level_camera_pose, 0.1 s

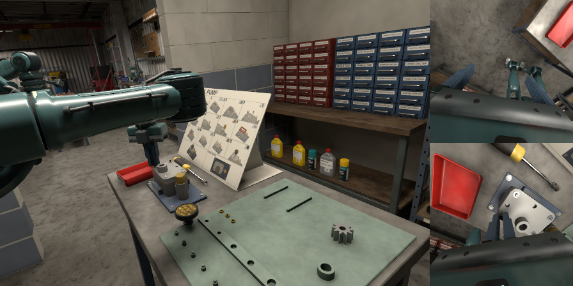R -225 292 724, 0 100 1, 98 0 -21, 9. L -586 163 815, 0 100 0, 82 0 -58, 110. Base. Camera 376, -3 33 94, 99 10 0
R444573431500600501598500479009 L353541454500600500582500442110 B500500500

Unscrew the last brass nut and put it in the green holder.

R444572431500600501598500478000
